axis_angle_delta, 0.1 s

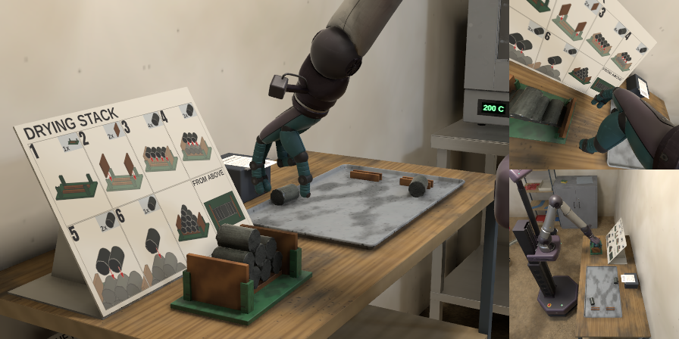R 491 106 143, -10 2 -99, 97 -21 -10, 74, tips 15 3 124, 24 91 126, 6 92 126, -10 40 66, -21 39 60. Base. Camera -153 1231 502, 51 -82 -25, -85 -53 -1

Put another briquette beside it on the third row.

position: -0.4 -7.5 -0.8; rotation: -0.04 -0.10 -0.99 9.1; gripper: 7.3; thumb: 0.0 0.0 0.0; index: 0.0 0.1 0.0; middle: 0.0 -0.1 0.0; ring: 0.0 0.0 0.0; little: 0.0 0.0 0.0
base: 0.0 0.0 0.0
